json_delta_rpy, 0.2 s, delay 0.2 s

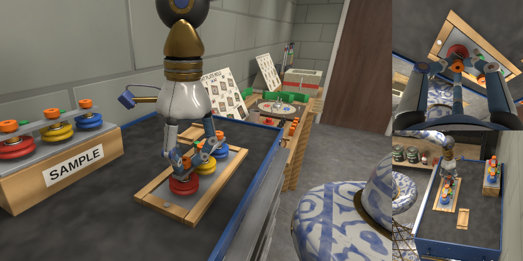R 428 132 77, 0 0 -100, 9 -100 0, 25, tips 0 -20 146, 18 11 147, -17 10 146. Base. Camera 236 433 295, 44 -80 -41, -87 -49 1

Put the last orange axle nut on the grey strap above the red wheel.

{"arm": {"rotation": {"roll": 0.0, "pitch": 0.0, "yaw": 23.9}, "grip": 0.21, "index": {"index_x": 1.1, "index_y": 0.6, "index_z": 0.2}}}
